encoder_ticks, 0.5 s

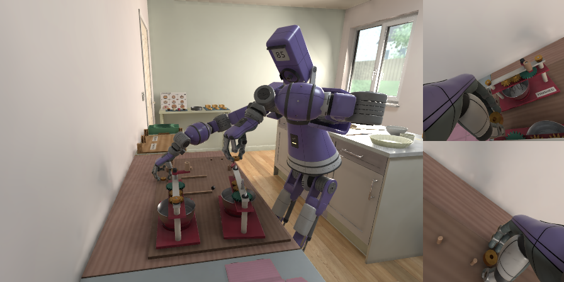R joints 81 27 -68 52 39 -54 47, 683 -243 26, -1 0 -100, 97 -26 0, 38, tips 15 20 124, 24 73 125, 6 73 125, -10 40 66. L joints 126 58 -98 110 71 -71 56, 531 221 273, 0 0 -100, -100 0 0, 18, tips 15 -26 125, 24 -58 125, 7 -60 125, -10 -43 56. Torso joints 486. Base. Camera 913 870 542, -40 -88 -28, -91 41 0
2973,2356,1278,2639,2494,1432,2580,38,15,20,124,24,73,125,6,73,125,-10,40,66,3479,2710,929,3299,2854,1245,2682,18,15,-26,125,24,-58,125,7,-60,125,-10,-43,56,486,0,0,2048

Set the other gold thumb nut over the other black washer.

2973,2357,1278,2639,2494,1432,2580,24,15,28,124,24,67,125,6,65,125,-10,40,65,3479,2710,929,3298,2854,1245,2682,3,17,-40,122,22,-51,123,6,-53,122,-10,-42,56,486,0,0,2048
